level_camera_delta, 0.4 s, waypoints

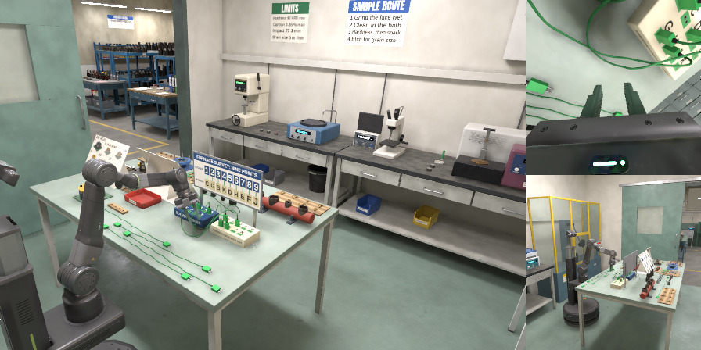R -306 823 1489, 37 91 -18, 92 -33 20, 34. Base. Camera 948, 1 36 93, 100 -4 0

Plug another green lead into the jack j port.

R436517494458470494500
